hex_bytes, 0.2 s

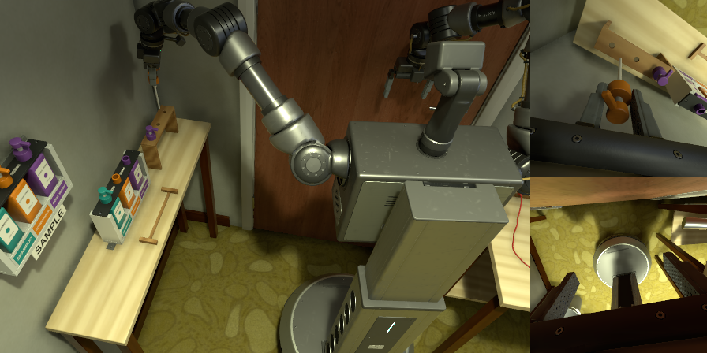R 473 817 1036, 0 100 0, 100 0 -2, 110. L -332 817 1084, -15 99 -1, 11 0 -99, 31. Base. Camera 1107, 2 77 64, 100 -3 0

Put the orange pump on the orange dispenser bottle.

8008008008008008000007279CC76D7667FB3EFFDE800800800
